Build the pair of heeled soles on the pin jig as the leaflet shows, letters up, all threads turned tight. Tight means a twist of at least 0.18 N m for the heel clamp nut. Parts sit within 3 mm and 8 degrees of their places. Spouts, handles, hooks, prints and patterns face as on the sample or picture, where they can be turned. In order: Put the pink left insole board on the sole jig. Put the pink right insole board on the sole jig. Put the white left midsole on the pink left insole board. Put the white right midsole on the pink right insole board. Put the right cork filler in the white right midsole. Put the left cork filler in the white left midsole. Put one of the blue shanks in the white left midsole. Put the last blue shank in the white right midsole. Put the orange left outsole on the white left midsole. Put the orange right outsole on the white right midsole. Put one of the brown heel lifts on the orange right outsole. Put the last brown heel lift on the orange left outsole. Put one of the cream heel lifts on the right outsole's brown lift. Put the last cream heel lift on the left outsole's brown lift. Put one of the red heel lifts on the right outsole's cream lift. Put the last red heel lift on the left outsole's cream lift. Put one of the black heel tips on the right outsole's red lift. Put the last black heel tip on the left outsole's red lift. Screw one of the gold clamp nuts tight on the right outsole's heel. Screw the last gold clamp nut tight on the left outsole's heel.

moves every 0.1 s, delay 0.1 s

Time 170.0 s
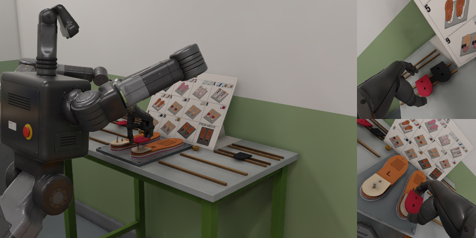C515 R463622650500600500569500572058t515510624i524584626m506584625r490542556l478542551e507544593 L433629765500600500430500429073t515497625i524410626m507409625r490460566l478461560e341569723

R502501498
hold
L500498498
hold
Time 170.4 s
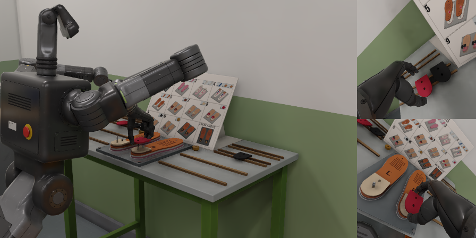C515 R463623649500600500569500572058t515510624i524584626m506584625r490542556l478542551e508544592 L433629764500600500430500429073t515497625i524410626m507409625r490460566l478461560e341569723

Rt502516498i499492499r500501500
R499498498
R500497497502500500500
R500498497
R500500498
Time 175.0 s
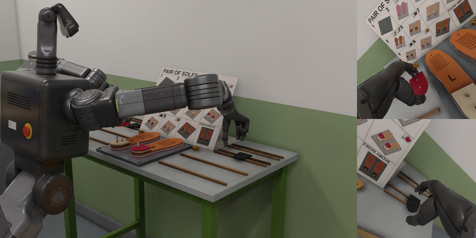C515 R552624645500600500569500572072t515503624i524590625m506591625r490540566l479539560e516559552 L439621699500600500431500428059t515491625i524417625m507418625r490458556l478458551e353561723

R514512500 L504495445
R503507500 L504496448
L503499455e548493488
L501503468
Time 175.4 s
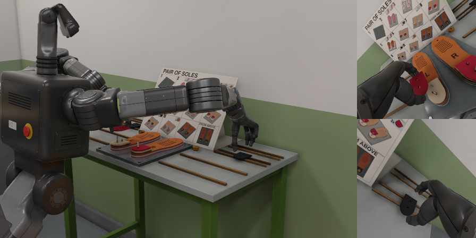C515 R559629645500600500569499572072t515503624i524590625m506591625r490540566l479539560e517562554 L441620677500600500431500428059t515491625i524417625m507418625r490458556l478458551e372559721

L500506482
L499504493
hold
hold
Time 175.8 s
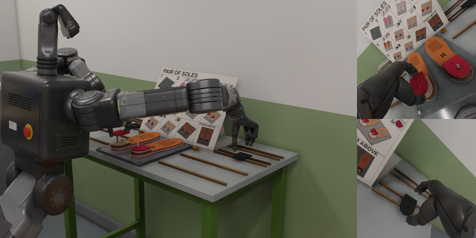C515 R558629645501600501569499572072t515503624i524590625m506591625r490540566l479539560e517562554 L441622670500600500431500428059t515491625i524417625m507418625r490458556l478458551e382558718

hold
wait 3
R498498500 L498500501500499500500
hold
R498498501
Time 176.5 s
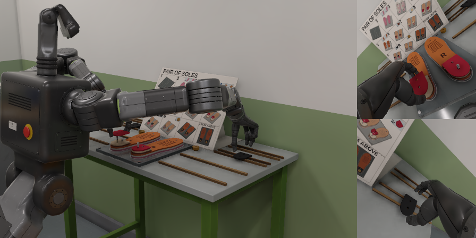C515 R558629645501600501569499572072t515503624i524590625m506591625r490540566l479539560e517562554 L441622671499600500431500428059t515491625i524417625m507418625r490458556l478458551e382559718

L499499501
hold
hold
L498499500500502499500
L498500500501503499500
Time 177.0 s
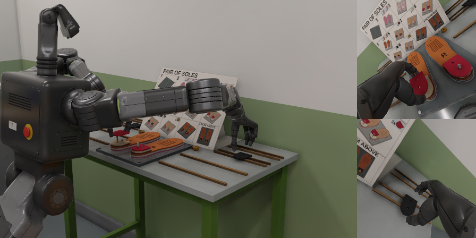C515 R558629646501600501569499572072t515503624i524590625m506591625r490540566l479539560e517562554 L441622671499600500431500428059t515491625i524417625m507418625r490458556l478458551e382559719

L497502500
L498503500
L499505500
L499506500
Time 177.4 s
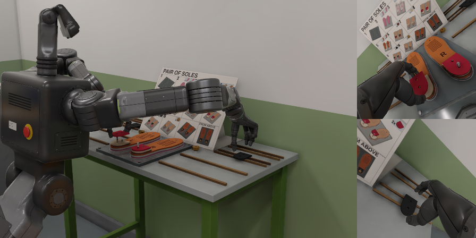C515 R558629646501600501569499572072t515503624i524590625m506591625r490540566l479539560e517562554 L441623671500600501429501429059t515491625i524417625m507418625r490458556l478458551e382560719

hold
L499501500
hold
Li500507500m499509498r500499500
hold
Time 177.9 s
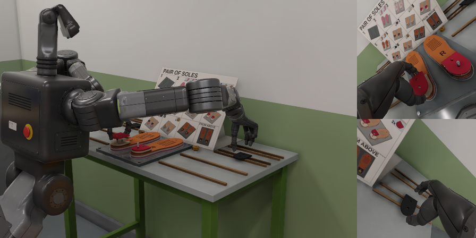C515 R558629646501600501569499572072t515503624i524590625m506591625r490540566l479539560e517562554 L441625671500600501429501429059t515491625i524417625m507418625r490458556l478458551e382561719

R499502499t500502500i500498500m500499500 L498500500
R499510499499500500500t500507500i499496500m500497499r500500499l500500499 L498501500501500501500
R499517499499500501500t500502500i500498500m500499500r499500500l500501500 L498504499
R499519499t500507500i500496500m500496500r500500499l500500499 L499507499
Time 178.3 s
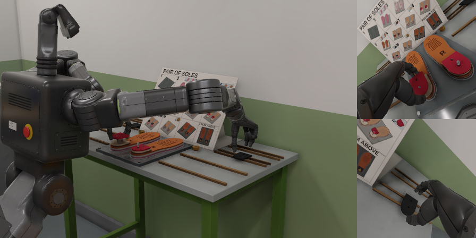C515 R558630645500600500569500572069t515505624i524589625m506590625r490540566l479539560e517563555 L441625671500600501429501429059t515491625i524417626m506418625r490457556l478458551e382561719

R499516499t500498500i500501500m500500501r500500501l500500501e501504504 L499510500
R499511499i500501500 L499510500
R499504500t500503500i500495500m500495500 L498508500t500492500i500504500m500504499
R498501500t500504500i500495500m500495500 Lt501500500i500501500m500501500
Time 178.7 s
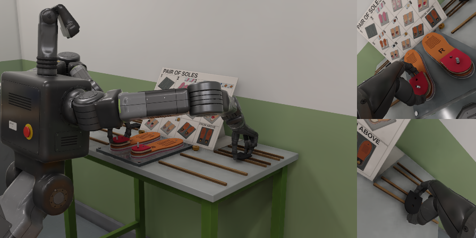C515 R558637645499600500569501572065t515507625i524588625m506588626r490540566l479539560e517565556 L441629671499600502429501429059t515491625i524417626m506418625r490457556l478458551e384563719

Ri500495500m500495500 L499501500t500501500i500499500m500499500
Rt499500500i500499500m500499500 Lt500501500i500498500m500498500
Rt500506500i500497500m500498499r500500499l500500499 Lt500501500i500497500m500497500
Rt500512499i500495500m500495499r500500497l501500497 Lt500502500i500497500m500497500
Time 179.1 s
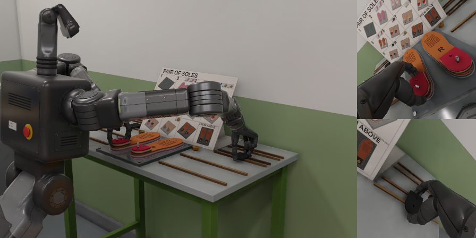C515 R558638645500600500569500572060t515508625i524584625m506584626r490540566l479539560e518565556 L441631671499600502429500429063t515493625i524416626m506416625r490457556l478458551e384564719

Rt501516499i499493500m500493499 L499496500t500504500i500497500m500497500
Ri499493500r500500497 L499490500t500504500
Rt501515499i499491500m500492499r500500497l501500497 L498482503i500496500m500496500r500502502l500501502e493485500
Rr500500497 L498474509t500501500r500503504l500501503
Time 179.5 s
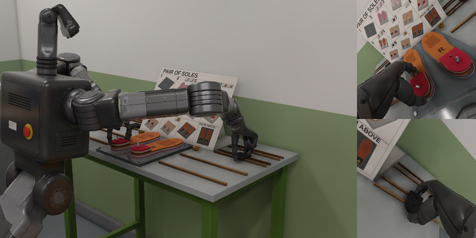C515 R558638645500600500569501572058t515511624i524583625m507584625r490540563l479539557e518565556 L441629671499600502429500429069t515497625i524413626m506413625r490457556l478458551e384563719

R498495500r500500497 L497474520r500502507l501502506
R498490500r500500497l500500498 L496483534l500501504
R493481501 L495493546499501500500r500500504
R484473501r500501497l500500498 L495499552t500499500r500500502l500500502
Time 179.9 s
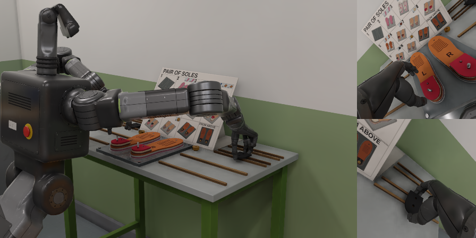C515 R558636645500600500569500572057t515510625i524583626m507583625r491540560l479539554e517564556 L440621678499600502429500429073t515498625i524410626m506410625r490459562l479460556e373558721

R471472501 L495501554r500500502
R457479501 L495501555r500500502e457506502
R448488502r499501499l500501499 L495502554l500500502
R443492502e497490497 L496502555500501499500
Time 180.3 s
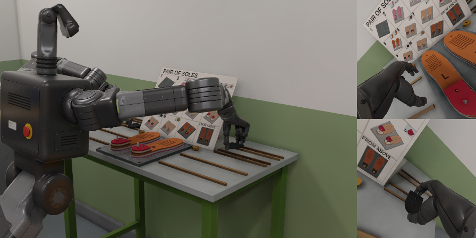C515 R545627646500600500569500572057t515510625i524583626m507583625r491540557l479539552e516560551 L439621702499600501429499430072t515497625i524409626m506410625r490460565l478461558e350562723

R443493502 L496502554
R442494502r500502499l500501499 L497502555l501500501
R443494502 L499501554
R443494502 L501502554
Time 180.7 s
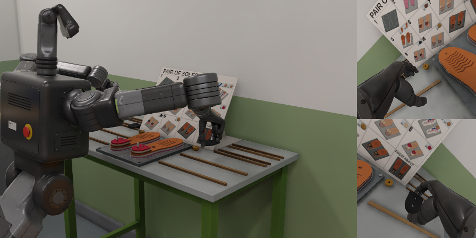C515 R523624647500600500569500572057t515510625i524583626m507583625r490542556l478541551e516557553 L438622724499600500428500431072t515497625i524409626m506410625r490460566l479461560e342565722

R443494502e500490520 L506502552e503501501
R443495502e499487525 L512502549500501499500e513500502
R444494502 L518503541e521500503
R443494502 L522507532
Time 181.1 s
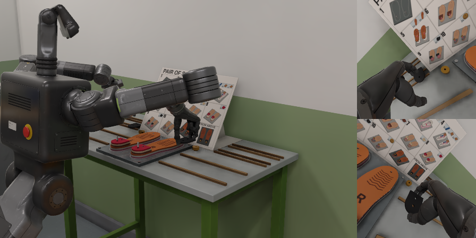C515 R503623648500600500569500572057t515510625i524583626m507583625r490543556l478541551e516554559 L440623743500600500428499431072t515497625i524409626m506410625r490460566l479461560e344565723

R443494502 L520511521
R443495501 L513513511
R445495501 L505509504
R449497501e486489548 L500504500
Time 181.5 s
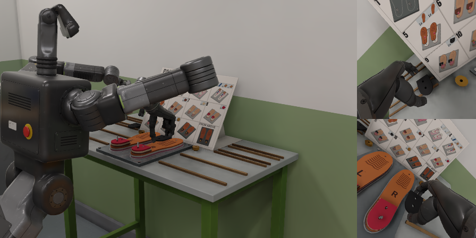C515 R478621649500600500569500572057t515510625i524583626m507583625r490543556l478541551e513548579 L448628753500600499427499432072t515497625i524409626m506410625r490460566l479461560e353568724

R460501500e486490540
R475505500e490497528 L500499498
R488506499
R496503499
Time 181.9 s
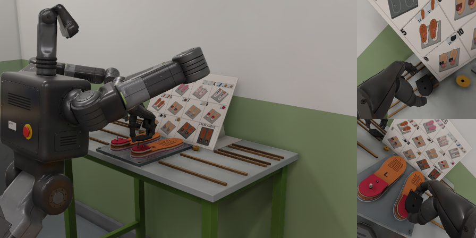C515 R463622650500600500569500572057t515510625i524583626m507583625r490543556l478541551e509546592 L448629753500600500427500431072t515497625i524409626m506410625r490460566l479461560e353568724

hold
R500499499
hold
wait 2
R501500499
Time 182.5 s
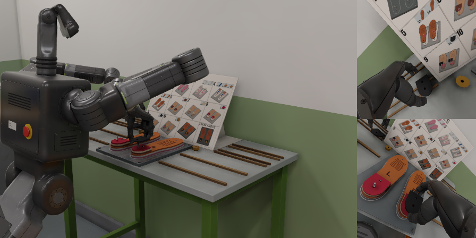C515 R463622650500600500569500572057t515510625i524583626m507583625r490543556l478541551e509547592 L448629753500600500427500431072t515497625i524409626m506410625r490460566l479461560e353568724

R501500498 L501498498
Rt502515498i500492499m499493499l500501500
hold
hold
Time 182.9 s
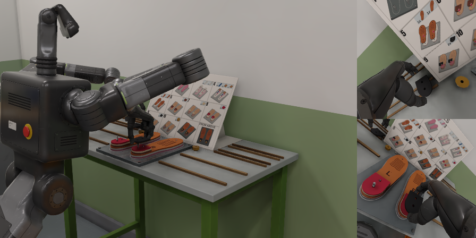C515 R463622649500600500569501572057t516510624i524583626m506583625r490543556l478541551e509547592 L448629753500600500427500431072t515497625i524409626m506410625r490460566l479461560e353568724

hold
R501499499501500500500
R501500498501499500500
R501501498501499500500
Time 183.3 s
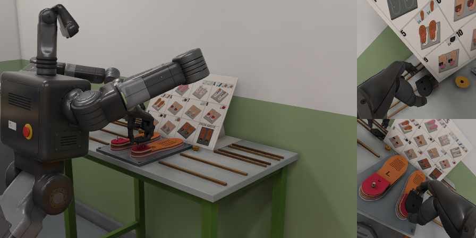C515 R463622650500600500569500572057t516510624i524583625m506583625r490543556l478542551e509547591 L448629753500600500427500431072t515497625i524409626m506410625r490460566l479461560e353568724

R500502498
R500504498
R500506499
R500505499
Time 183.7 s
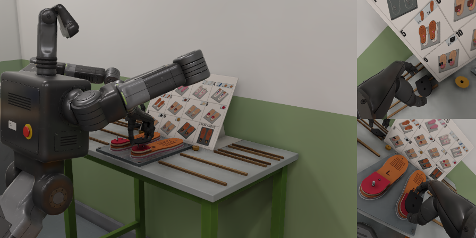C515 R464624649500600501568500573057t516510624i524583625m506583625r490543556l478542551e510548591 L448629753500600500427500431072t515497625i524409626m506410625r490460566l479461560e353568724

hold
Rt500515499
hold
hold
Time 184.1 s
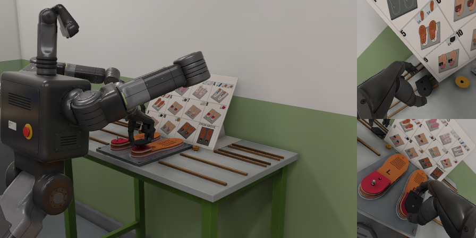C515 R464625649500600501568500573057t516510624i524583625m506583625r490543556l478542551e510549592 L448629753500600500427500431072t515497625i524409626m506410625r490460566l479461560e353568724

R499500498 L499506498m500501500
R499502498 L499514498t500495500i500502500m500503500r500500499l500500499
R499505498500499499500 L499519499t500499500i500501500m500502500r500500501l500501500
R500506499 L500517500t500497500m500502500r500501500
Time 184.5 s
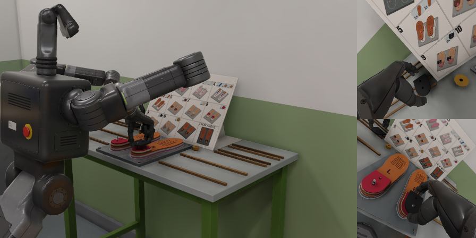C515 R463626649500600501568499573057t516510624i524583625m506583625r490543556l478542551e510550592 L448634753500600500427500431068t515494625i524411626m506412625r490460565l479461559e353570724

R500507499 L499513499t500492500i499504500m500504500r500500498l500500498
R500506499t500512499i499494499m500495499 L499507499t500498500i500502500m500503500r499500500l500499500
R500504499t500504500i500498500m500498500 L499503499t500496500i500504500m500505500r500500501
R500501499t500499500i500501500m500501500 L500500499t500502500i500504500m501500500l500500501
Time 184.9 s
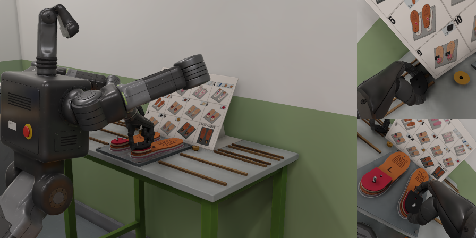C515 R463629649501600501568499574058t515510624i524583625m506583625r490543556l478542551e510551593 L448638753500600500427500431062t515491625i524413626m506414625r490460565l479461559e353572724

Rt500499500i500501500m500501500
Rt500498500i500502500m500502500 Li500504500m500499500
Rt500498500i500503500m500503500 Lt500497500i500501500m500502500
Rt500496500i500504500m500504500r500499501l500499501 Lt500491500i500503500m499505500r500499498l501500499
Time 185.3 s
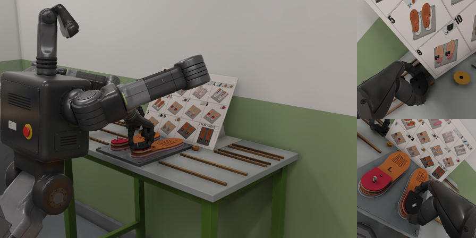C515 R464629649501600501568499574063t515507624i524585625m506585625r490543556l478542551e510552593 L448638753500600500427500431062t515492625i524417626m507415625r490460566l478461559e353572724

R499493499t500497500r500497503l500500503 L500499498t501485499i500505500m500507499r500500497l501500497
R500487499t500504500i500496500m500497500r500498510l501497509 Lt501485499i499506500m500507499
R503478500501497500500t500511500i500489500m500490500e500485485 Lt501485499i499508500m500508499r500500497
R508475501500493500500t500513500i500487500m500488500l501498505e503485475 L500498499i499509499r500500497l500500498
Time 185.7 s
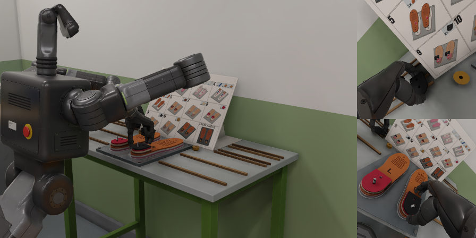C515 R464625649501600501567499574059t516509624i524583625m506584626r490540564l479539558e510549591 L448638753500600500427500431058t515489625i523417626m507416625r490460563l479461557e353572724

R516481505500487500500t499512500i500488500m500488500r500500502e508493465 L500493499l501500498
R523491508500482500500t500508500i500495500m500495500e512504459 L500485499r500500497l501499498
R530499510500476501500t500502500i500496500m500495500e512510455 L500472499i500507500r500500497l500499498e500486500
R533501512500473501500t500502500 L500461497
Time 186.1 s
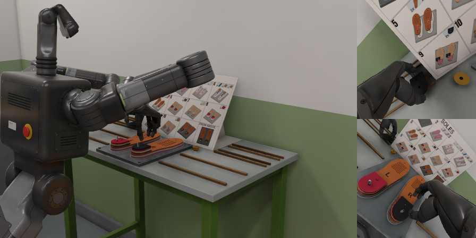C515 R472620653500600500548500588037t515521624i524573625m506573626r490540566l479539560e514549576 L448633753500600500427500431058t515490625i524417625m506417625r491460560l479460554e353570724

R534501512500471500500i500498500 L499459490r500499497l500500498
R534502512500471499500 L498467480
R534501513500471499500t500503499i500498500m500498499 L497479468l500499498
R534501513500471500500t500501500i500501500m501500500 L497490457500499501500
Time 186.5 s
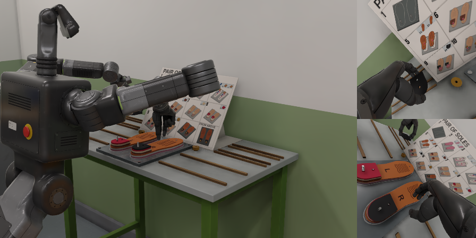C515 R484621657500600500515500599034t515522624i524571625m506571625r490540566l479539560e515552566 L448620748500600500427500431058t515490625i524417626m506417625r491459557l479460552e351565724

R533501513501472500500i500501500 L496497449r499499499e498493499
R532502512501473499500i500501500m500501500e505521502 L496498448500499500500e500493499
R532502512501473499500e506528508 L495499447500499500500e504493499
R533502512500471499500 L495500444r500498499
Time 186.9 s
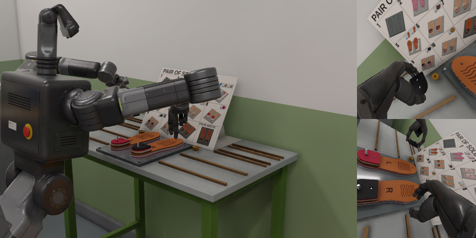C515 R497622662500600500478500598033t515522624i524571625m507571625r490540566l479539560e517556564 L446619729500600500428500430058t515490625i524417626m506417625r490458556l478459551e350562723

R533502513500470500500 L495500443
R533501513500470500500 L495499443499499500500
R530504512501473500500 L494499443
R524508510501478499500 L494499443500499500500e529493498
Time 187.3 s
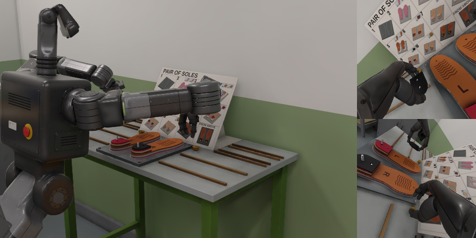C515 R512623668499600500438500579033t515522624i524571625m506571625r490540566l479539560e518569575 L444619703500600500429500429058t515490625i524417626m506417625r490457556l478459551e356560723

R516511506501485499500 L495499443500499501500e535490497
R508512503500492499500 L495499443e541488494
R503509500500497499500 L495500446
L495502450500499500500
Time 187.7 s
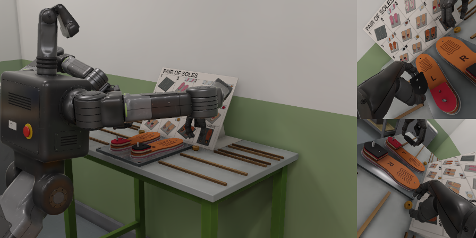C515 R517628670500600500428500569033t515522624i524571625m506571625r490540566l479539560e517572581 L442619684500600500430500429058t515490625i524417626m506417625r490457556l478459551e367557722

L496504464
L497508478
L498507491
hold
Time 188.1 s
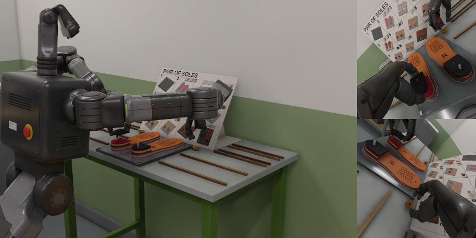C515 R517628670500600500428500569033t515522624i524571625m506571625r490540566l479539560e517573582 L441622671500600501431500428058t515490625i524417626m506417625r490457556l478459551e382557718

L499500499499500500500
hold
hold
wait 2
L499499501
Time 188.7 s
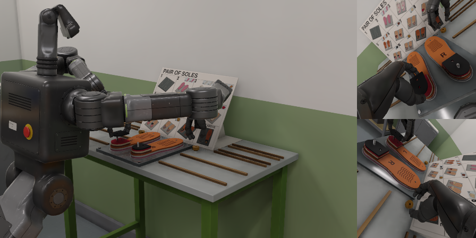C515 R517628670500600500428500569033t515522624i524571625m506571625r490540566l479539560e517573582 L441622670500600500431500428058t515490625i524417626m506417625r490457556l478459551e382557718

R498498501
L499500501
hold
R499499499
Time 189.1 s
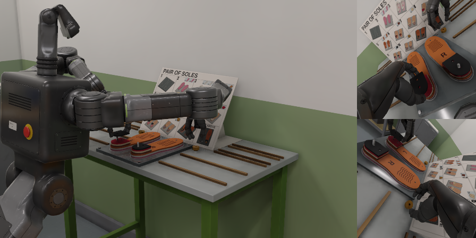C515 R517628670500600500428500569033t515522624i524571625m506571625r490540566l479539560e517573582 L441623671500600500431500428058t515490625i524417626m506417625r490457556l478459551e382557718

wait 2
L498498499501499499500
hold
L498500499
L499503500
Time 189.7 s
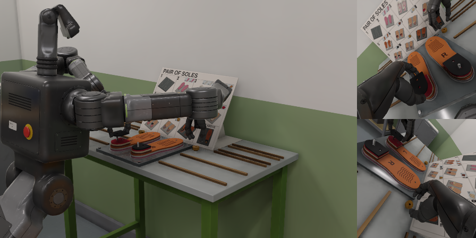C515 R517628670500600500428500569033t515522624i524571625m506571625r490540566l479539560e517573582 L441622671500600501431501427058t515490625i524417626m506417625r490457556l478459551e382557718

L499506500
L499506500
hold
L498501499
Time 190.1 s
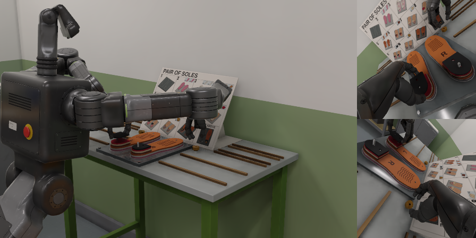C515 R517628670500600500428500569033t515522624i524571625m506571625r490540566l479539560e517573582 L441625671500600501431501427058t515490625i524417626m506417625r490457556l478459551e383559718

hold
hold
L500500500
L501502500
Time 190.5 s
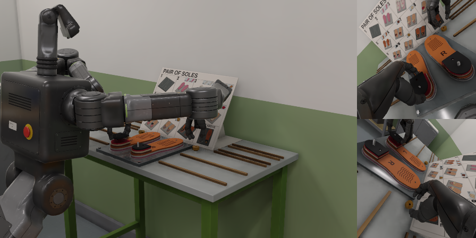C515 R517628670500600500428500569033t515522624i524571625m506571625r490540566l479539560e517573582 L440625671500600501431501427058t515490625i524417626m506417625r490457556l478459551e383559718

L500505500
L499506500
L499507500
L499506499t500489499i499506499m500506499
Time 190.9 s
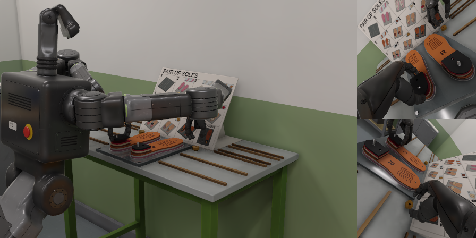C515 R517628670500600500428500569033t515522624i524571625m506571625r490540566l479539560e517573582 L441627671500600501431501427058t515490625i524417626m506417625r490457556l478459551e384561718

L499504499t500496500i500502500m500502500
L499503500499500500500t500501500i500499500m500499500
Lt500501500i500498500m500498500
Lt500502500i500498500m500498500
